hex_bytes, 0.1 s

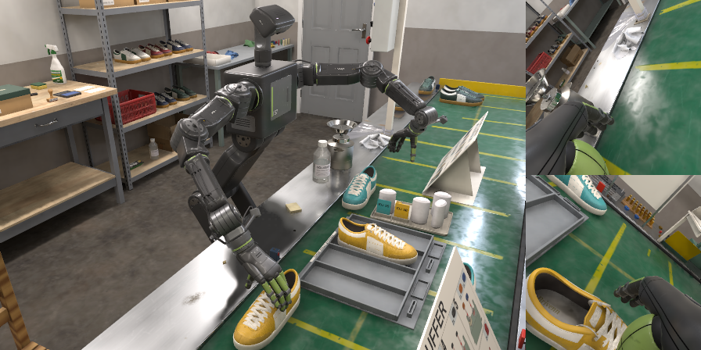R 2 744 861, 2 100 0, 84 -2 -54, 96, tips 16 -13 123, 21 106 124, 4 106 125, -12 107 122, -28 104 102. L 579 694 1646, -3 100 0, 32 1 -95, 94, tips 15 7 124, 21 -101 126, 4 -101 125, -13 -102 121, -28 -99 105. Base. Camera 837, -1 43 90, 100 1 0

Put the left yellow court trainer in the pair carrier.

7FF8038A4800800800000800800800800800800800800800800800800800800800800800800800800800057800800800800800800800800800800800800800800800800800800
